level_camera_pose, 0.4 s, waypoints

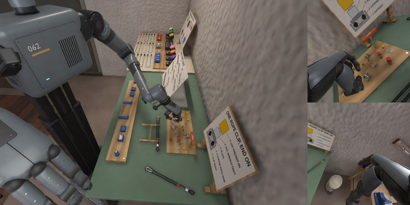R -163 263 106, 0 100 0, 88 0 -47, 96, tips 17 -13 122, 29 106 123, 6 107 125, -18 107 121. L 130 718 613, 0 100 0, -98 0 22, 4, tips 17 -32 108, 25 -61 110, 6 -44 75, -13 -40 67. Base. Camera 794, 1 68 73, 100 -2 0
R459566277500600500588500453096t500500500i500500500m500500500r500500500 L533679403500600500402500522004t500500500i500500500m500500500r500500500 B500500500

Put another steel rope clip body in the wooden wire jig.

L536681404500600500402500521005
